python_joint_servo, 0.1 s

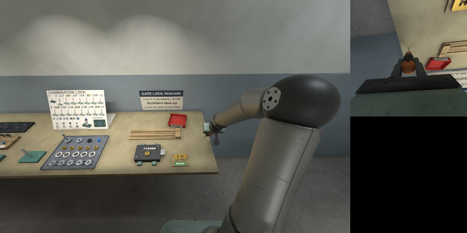R joints 24 23 20 122 -26 10 17, 561 -53 151, 46 0 -89, 0 100 0, 31. Torso joints 530. Camera 17 151 750, 76 1 -65, 1 -100 0
arm.servo_j([0.421, 0.406, 0.345, 2.124, -0.462, 0.171, 0.304])
arm.gripper.move(0.031)
torso.move(0.530)

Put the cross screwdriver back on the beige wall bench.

arm.servo_j([0.424, 0.405, 0.348, 2.123, -0.462, 0.173, 0.302])
arm.gripper.move(0.023)
